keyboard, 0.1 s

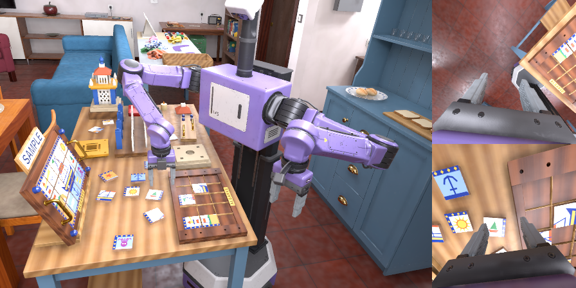R -158 677 939, 1 100 0, 98 -1 19, 67. L 229 541 671, 0 100 0, -69 0 73, 67. Base. Camera 733, 3 48 88, 100 -6 0

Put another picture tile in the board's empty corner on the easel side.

R> a22 f2 s2 k1 e1
